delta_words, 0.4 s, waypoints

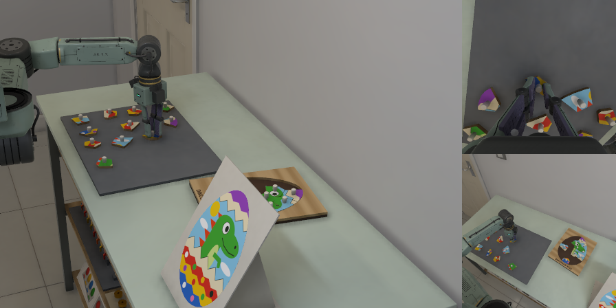R -215 907 1843, 0 100 0, -71 0 -70, 15. Base. Camera 1766, 1 47 88, 100 -2 0

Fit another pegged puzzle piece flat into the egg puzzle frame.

R right 0 tipaway 0 close 14
